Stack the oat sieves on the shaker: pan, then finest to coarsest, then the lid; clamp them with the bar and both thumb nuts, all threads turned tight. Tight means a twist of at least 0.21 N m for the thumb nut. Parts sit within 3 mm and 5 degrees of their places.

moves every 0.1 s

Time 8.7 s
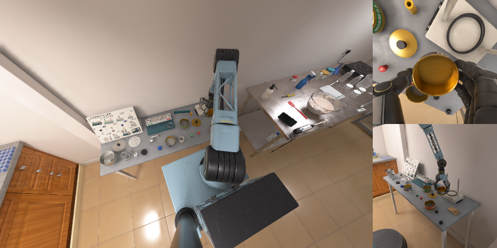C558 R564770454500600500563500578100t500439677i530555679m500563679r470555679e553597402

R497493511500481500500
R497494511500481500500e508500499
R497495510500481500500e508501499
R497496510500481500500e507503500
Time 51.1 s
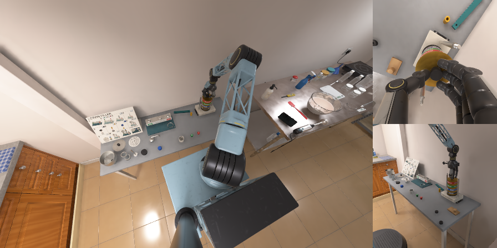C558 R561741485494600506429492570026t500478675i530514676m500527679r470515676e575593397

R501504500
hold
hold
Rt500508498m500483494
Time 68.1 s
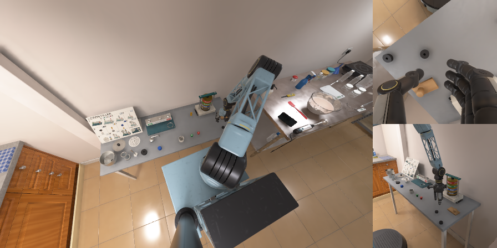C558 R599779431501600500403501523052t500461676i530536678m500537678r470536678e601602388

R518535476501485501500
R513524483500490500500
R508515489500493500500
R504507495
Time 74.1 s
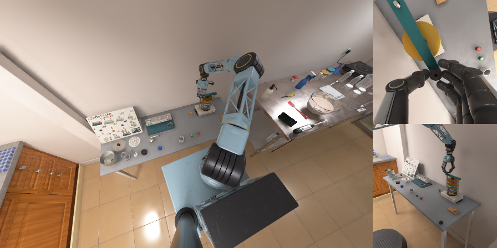C558 R542733481498600493482493402027t500476676i530515676m500526679r470516676e584603396

Rt500505499i500501501r500501501
R501501500500502500500m500488496
R501501500501511500500i500501500m500487496e502499499
R500501499502522499500m500489497
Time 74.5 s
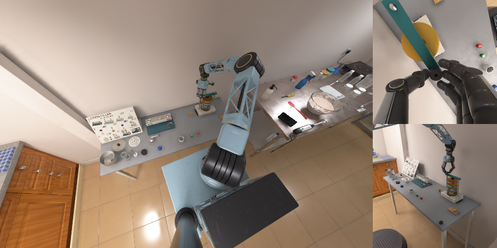C558 R542733481498600494472494404027t500476676i530516677m500526679r470517677e584602396

R499501498502533499500t500504499e482477501
R499501498503541498500m500490497e468467503
R498500498503544498500
R498500499502544498500m500489497
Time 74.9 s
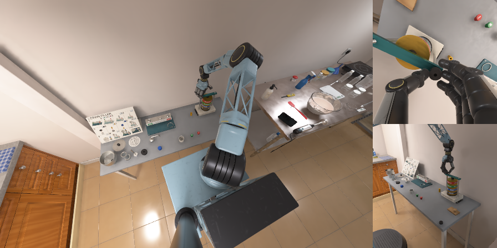C558 R542733480498600499424498435027t500475676i530516677m500525678r470517677e576591396

R499501499501545498500t500507498m500489497
R499500500500547498500
R499500500500548499500
R499500500500549500500
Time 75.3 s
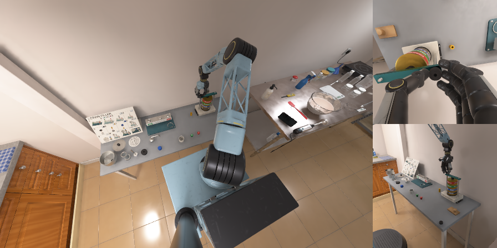C558 R542733480500600500400500498027t500475676i530516677m500525678r470517677e566586397

R500500499500550501500
R499500499500551500500
R499500499500552500500
R499500499500552500500
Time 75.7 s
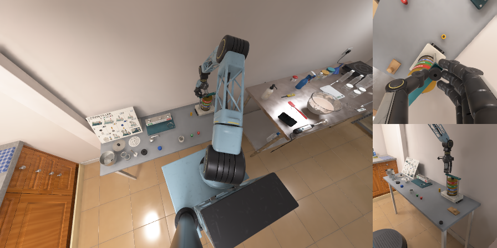C558 R541733479500600500425500567027t500475676i530516677m500525678r470517677e556582397

R499500500500552500500
R499500499499552500500
R499500499499552500500
R499500499500552500500
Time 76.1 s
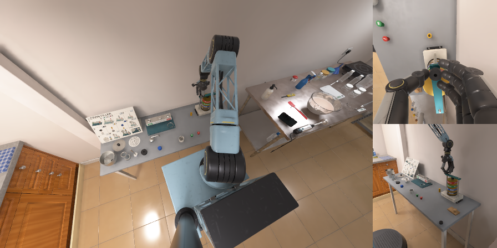C558 R541733479500600500492500600027t500475676i530517677m500525679r470517677e546581398

R499500499500552500500t500506498m500490497
R499500499500552500500
R499500499500552500500
R499500499500552500500
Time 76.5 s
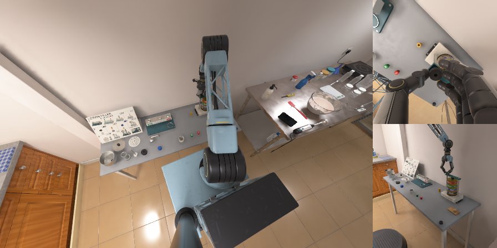C558 R541733479500600500563500578027t500476676i530517677m500526679r470517677e535581398

R499500499500552500500
R499500499500552500500
R499500499499552500500
R499500499499552501500
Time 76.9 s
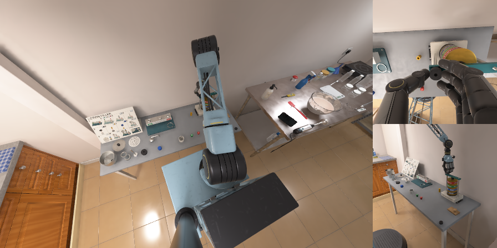C558 R541733480500600500599500513027t500476676i530517677m500526679r470517677e525582398

R499501499500551500500
R499500499500550500500
R499500499500550500500
R499500499500550500500m500488496
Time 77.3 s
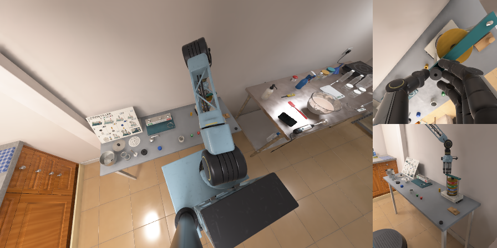C558 R541733480500600500582500443027t500476676i530517677m500526679r470517677e516586397

R499500499500549500500
R499500499500548501500
R499500499500548501500
R499501499499548500500t500507498m500488497r500499500
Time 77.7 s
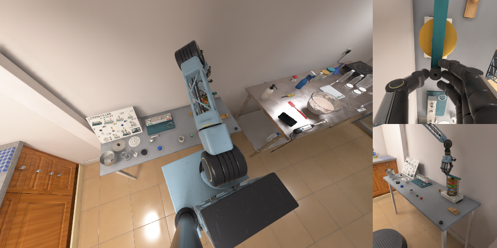C558 R541733480500600501526501403027t500475676i530517677m500525678r470517677e508589397

R499501499499546500500i500499500e471519497
R498500499500530500500e475517498
R498500499500512500500
Rm500490497
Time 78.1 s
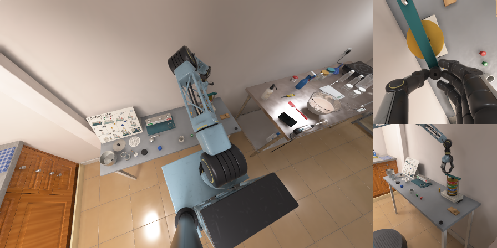C558 R542733480500600500489500401027t500475676i530516677m500525679r470516677e500595396

Rt500506498i500501500m500491497r500501500
Rt500505498m500493498
Rt500502499i500501500m500497499r500501500
R499500500500498500500t500499500i500499500m500501500r500499500
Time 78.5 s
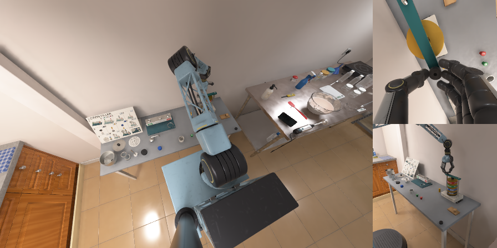C558 R541733480500600500490500401028t500475676i530517677m500526679r470517677e500595396

R498500499500489500500i500501500r500501500
R498500499500478500500t500499500
R500499499500466500500t500499500i500502500m500501500r500502500
R501498499500458500500t500497500i500503500m500503500r500503500
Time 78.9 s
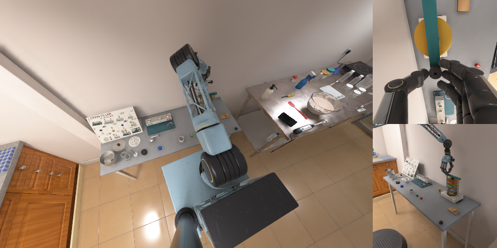C558 R541733480500600500527500404031t500473676i530518677m500527679r470518677e502593396

R501498499500454500500t500493500i500509501m500506500r500509501
R500499499500453500500t500494500i500510501r500510501
R500500499500453500500t500497499i500509501m500502499r500509500
R500500499500452500500m500499499r500505500
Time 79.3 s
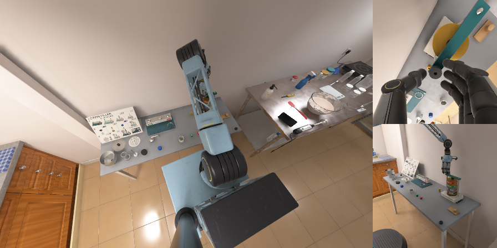C558 R541732480500600500582500442041t500468676i530527678m500532678r470527678e510588397

R500500499500451500500m500498499e516493501
R500499500500451500500m500498500
R500499500500452500500
R501499500500451500500
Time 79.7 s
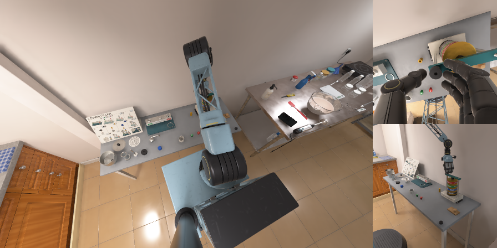C558 R541732480500600500600500509038t500468675i530529678m500530678r470529678e517584397

R501500500500450500500
R500499500500449500500
R500499500500449500500
R500499500500449500500
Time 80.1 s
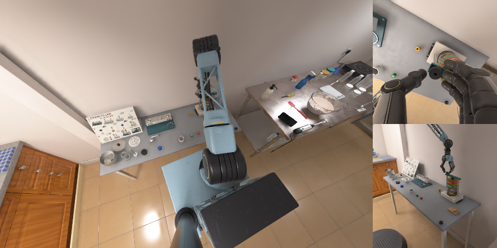C558 R541732480500600500567500574038t500468675i530529678m500529678r470529678e526582398

R500500500500449500500
R500500500500448500500
R500500499500447500500
R500499500500447500500
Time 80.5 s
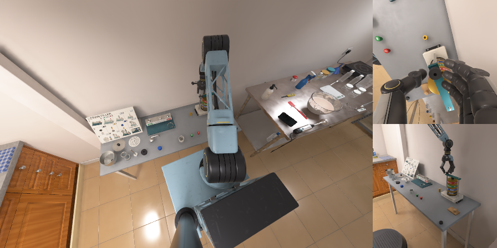C558 R541732479500600500496500600038t500468675i530529678m500529678r470529678e536580398

R500499500500447500500
R500499500500447500500
R500500499500446500500
R501500499500447500500
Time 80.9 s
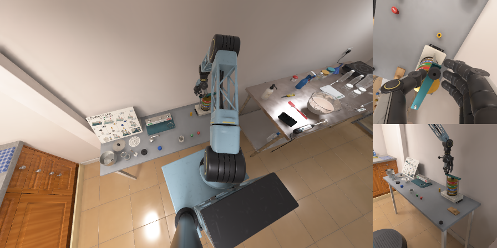C558 R541732479500600500427500568038t500468675i530529678m500529678r470529678e546580398

R501500500500448500500
R500500500500449500500
R500500500500449500500
R500500500500449500500
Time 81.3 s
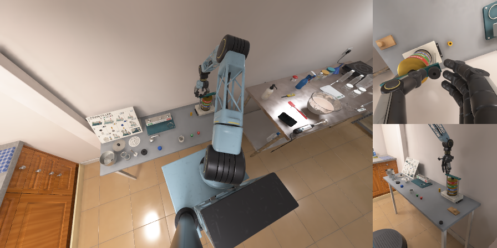C558 R541732480500600500400500500038t500468675i530529678m500529678r470529678e557582397

R500500500500449500500
R500500500500450500500
R500499500500450500500
R500499500500451500500
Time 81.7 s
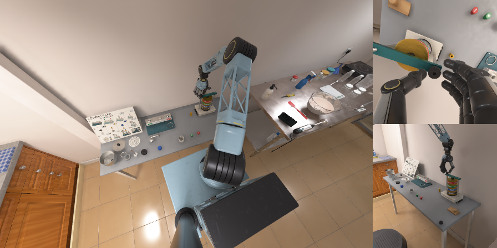C558 R541731480500600500426500433038t500468675i530529678m500529678r470529678e566585397

R500500500500451500500
R500501500500452500500
R500501500500452500500
R500502499500453500500e525515497
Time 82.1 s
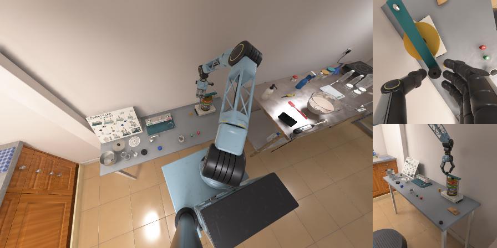C558 R541732480500600500487500401038t500468675i530529678m500529678r470529678e574589396

R500501499500465500500e525516497
R501500500501484500500
hold
hold
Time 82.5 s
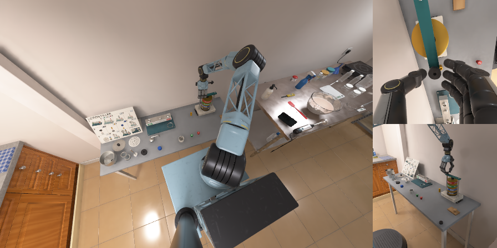C558 R541732480500600500510500400038t500468675i530529678m500529678r470529678e580593395

hold
R500500500t500503500i500497500m500496500r500497500
Rt500506500i500496500m500495500r500496500
Rt500509500i500496500m500495500r500496500
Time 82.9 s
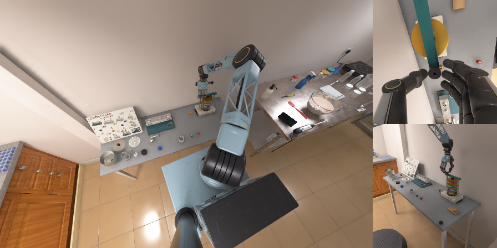C558 R541732480500600500509500400031t500471675i530526678m500526678r470526678e580593395

R500500500500501500500t500504500i500496500m500495500r500496500
Rt500499500i500496500m500495500r500496500
R500500499499503500500i500496500m500499500r500496500
R500500500500512500500t500503499i500501500m500498499r500501500
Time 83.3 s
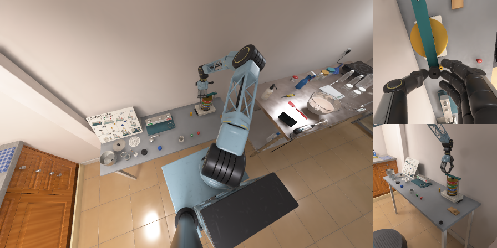C558 R541732480500600500505500400029t500472676i530522678m500524679r470522678e580593396

R500500501500523500500t500509498i500499500m500497499r500499500
R500500501500534500500t500513497i500497499m500495499r500497499
R500500501500542500500t500512497m500493498
R501500500500547500500i500496499m500491498r500496499
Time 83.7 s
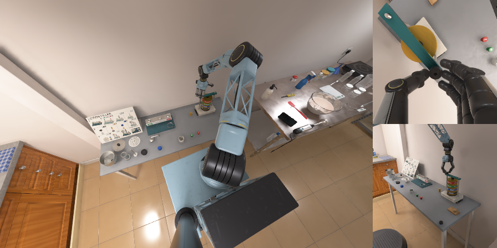C558 R541732480500600500455500411026t500476675i530520677m500526679r470520677e575590396

R501500499500548500500t500510497i500497499m500490497r500497499e487492501
R501500499500548500500m500489497
R500500499500549500500t500510497
R500500499500549500500i500499500
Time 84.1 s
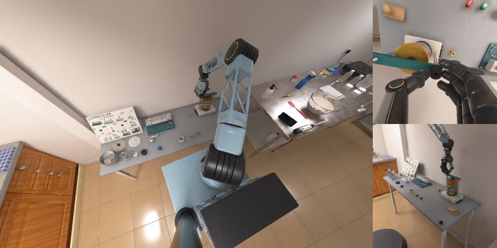C558 R542732480500600500408500462026t500477675i530518676m500526679r470518676e568587397

R500500499500549500500
R500500499500549501500
R499500499500550501500
R499500499500550500500
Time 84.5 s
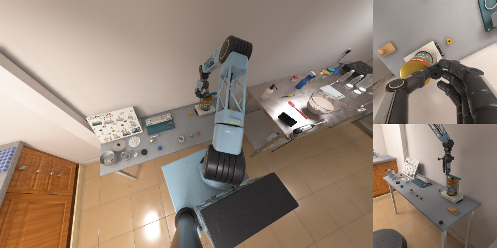C558 R542732480500600500405499532026t500477675i530517676m500526679r470517676e560583397

R499500499499551500500
R499501499499551500500
R499501499500551500500
R498500499500551500500m500487496r500499500
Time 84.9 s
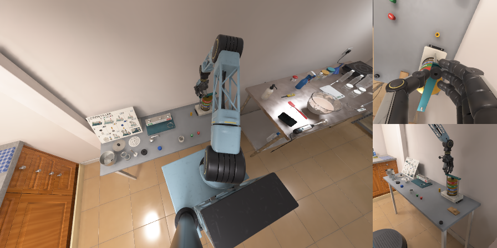C558 R541732479500600500452500588026t500477675i530517676m500526679r470517676e550581398

R498500500500552500500
R499501500500553500500
R499501500500553500500
R498501500500553500500
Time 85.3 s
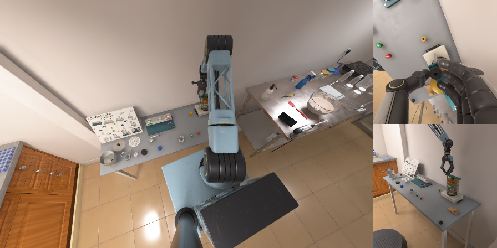C558 R541732479500600500527500596026t500477675i530517676m500526679r470517676e539580398

R499501500499553500500
R499501500499552500500
R499501501500551500500
R499501500500551500500
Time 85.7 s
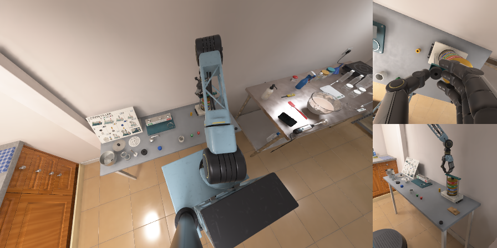C558 R541732479500600500586500551026t500477675i530517676m500526679r470517676e529582398

R499501500500551500500
R500501501500551500500
R500501500500550500500
R500501500500550500500
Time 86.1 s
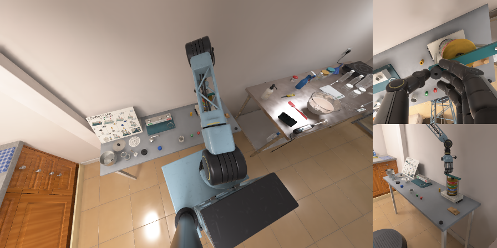C558 R541732480500600500598500480026t500477675i530517676m500526679r470517676e519584397

R500501500499549500500
R500501500499549500500
R500501500500549500500
R501501500500549500500
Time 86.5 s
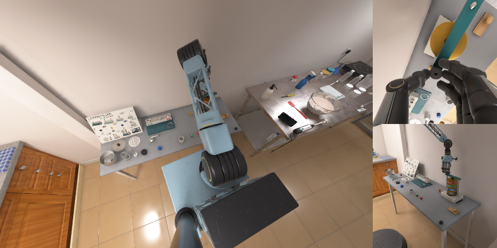C558 R541732480500600500561500421026t500477675i530517676m500526679r470517676e511588397

R501501499500548500500
R500502499499547500500
R500502499499547500500e479515498
R500502499500535500500e478516498
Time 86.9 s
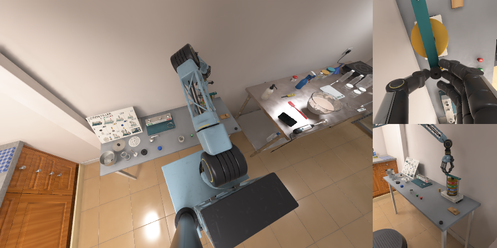C558 R541732480500600500498500400026t500477675i530517676m500526679r470517676e503593396

R500501499500517500500
hold
hold
Rt500508498
